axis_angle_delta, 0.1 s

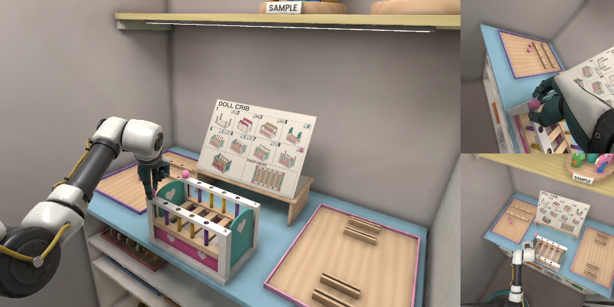R 532 -279 178, 0 -1 -100, 94 34 0, 30, tips 14 24 125, 23 69 125, 6 69 125, -10 40 65, -21 39 57. Base. Camera -99 -637 601, 90 19 -40, 22 -97 3

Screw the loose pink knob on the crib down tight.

position: 0.0 0.0 0.1; rotation: 0.02 0.01 1.00 29.9; gripper: 3.0; thumb: 0.0 0.0 0.0; index: 0.0 0.0 0.0; middle: 0.0 0.0 0.0; ring: 0.0 0.0 0.1; little: 0.0 0.0 0.2
base: 0.0 0.0 0.0
